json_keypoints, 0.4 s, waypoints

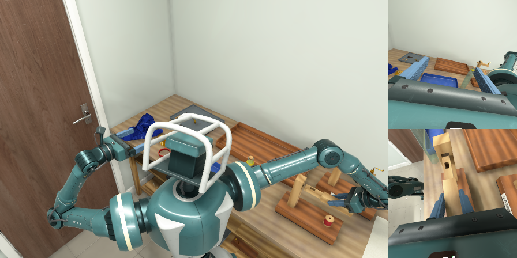R -41 -631 1023, 64 36 -68, 48 -88 -1, 32. L 303 103 1326, 41 -91 -7, -91 -41 6, 110. Base. Camera -486 163 1944, 75 -27 -61, -34 -94 -1
{"right": {"points": [-117.8, -673.8, 1104.4, -53.0, -607.9, 1023.6, -28.2, -653.1, 1023.1]}, "left": {"points": [254.4, 212.5, 1334.2, 244.0, 76.5, 1329.8, 362.3, 129.9, 1321.8]}, "base": [0.0, 0.0, 0.000]}

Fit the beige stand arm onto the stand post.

{"right": {"points": [-109.7, -668.7, 1107.2, -37.3, -616.7, 1026.3, -27.7, -634.2, 1026.1]}, "left": {"points": [254.5, 212.4, 1333.9, 244.1, 76.4, 1329.6, 362.4, 129.8, 1321.5]}, "base": [0.2, 0.1, 0.000]}
